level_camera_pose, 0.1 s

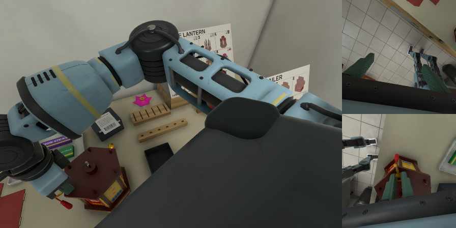R -274 424 143, 0 100 0, -82 0 57, 13. L -435 248 -215, -1 100 0, 71 0 71, 110. Base. Head -45 46. Camera 1395, 0 72 69, 100 0 0
R431606286500600500418500557013 L391562196499600500571500571110 B500500500 E500500

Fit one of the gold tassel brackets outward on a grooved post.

R431607286500600500418500557009
